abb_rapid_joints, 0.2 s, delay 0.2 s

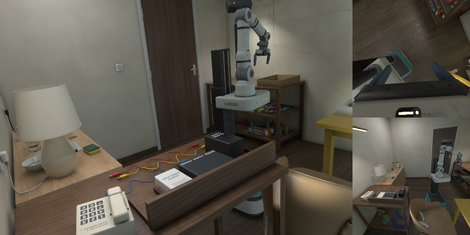R joints -92 -4 124 16 53 -65, -3 375 289, -22 13 -97, 52 86 -1, 110. Torso joints 515. Base. Camera 1030 -1599 479, -72 64 -27, 69 72 -11
MoveAbsJ [-92.3,-4.2,124.1,15.6,53.3,-65.1], vmax, fine, tool0;
g_MoveTo 110.0;
Set_torso [514.6];
Set_base [0.0,0.0,0.0];

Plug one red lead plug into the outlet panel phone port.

Set_base [-0.5,-2.2,-8.4];
